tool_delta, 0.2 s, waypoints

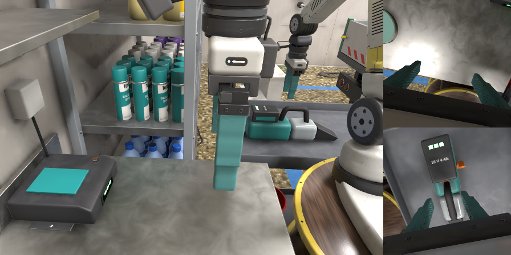R 400 431 1033, 0 100 0, 4 0 100, 60. L 44 201 293, 0 100 0, 5 0 100, 110. Camera 537, 1 50 86, 100 -2 0

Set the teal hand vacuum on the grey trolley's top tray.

R500500481501500500500 L500500500500500500500
